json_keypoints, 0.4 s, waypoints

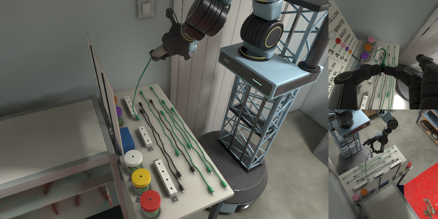R 552 4 1268, 7 -68 -73, -100 -9 -1, 4, tips 0 -17 161, 30 94 176, 0 10 161, -30 94 177. Camera 910 665 1678, -36 -65 -67, -88 47 1
{"arm": {"points": [543.4, 85.9, 1355.7, 564.0, 5.2, 1268.5, 540.1, 3.0, 1268.2], "thumb": [0.0, -17.3, 161.3], "index": [30.3, 94.2, 176.3], "middle": [0.0, 10.0, 160.6], "ring": [-30.3, 94.2, 176.5]}}

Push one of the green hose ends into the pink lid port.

{"arm": {"points": [556.7, 157.6, 1302.1, 569.2, 87.1, 1205.2, 549.2, 86.8, 1205.0], "thumb": [0.0, 3.7, 145.3], "index": [30.3, 93.9, 176.4], "middle": [0.0, -17.3, 140.6], "ring": [-30.3, 93.6, 176.7]}}
